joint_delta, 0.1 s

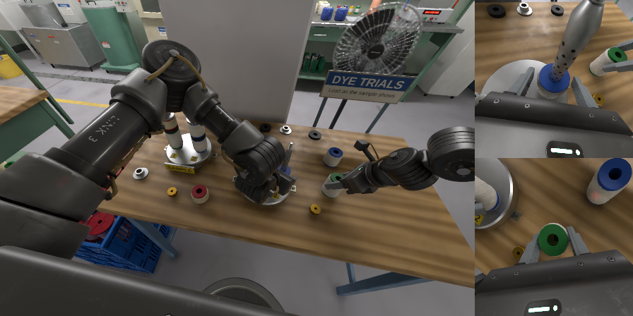R joints 106 50 -124 123 -38 -14 -70, 512 -240 63, 36 35 -87, 71 -71 0, 51. L joints 99 -4 -116 118 -61 -56 -1, 500 -66 83, 68 -39 -61, -50 -87 0, 74. Torso joints 665. Base. Head 11 49. Camera 127 14 558, 65 12 -75, 19 -98 0

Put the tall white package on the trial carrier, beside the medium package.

R500500500501500500500497 L531499522517469528535500 B500500500
